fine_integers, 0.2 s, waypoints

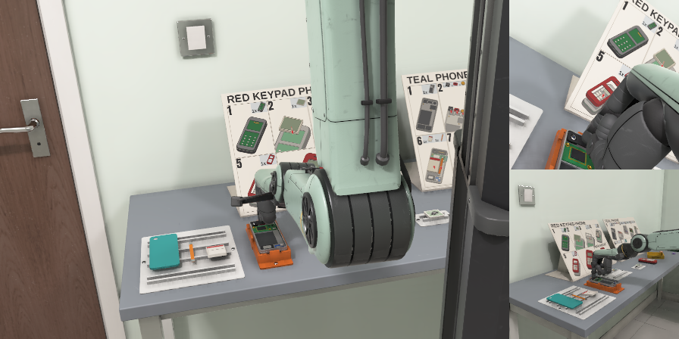R 283 -399 845, 24 -33 -91, 30 -87 39, 0, tips 27 53 96, 23 58 149, 7 53 90, -13 48 80. Base. Camera 8 562 1350, 27 -89 -37, -96 -26 -6
28278,-39944,84518,27068,4930,2518,0,2704,5293,9637,2310,5759,14898,746,5277,8971,-1329,4849,8009,0,0,0

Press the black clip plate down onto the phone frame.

28403,-39903,84311,27099,4943,2500,0,2704,5328,9633,2276,5662,14861,744,5276,8961,-1338,4836,8063,23,1,0
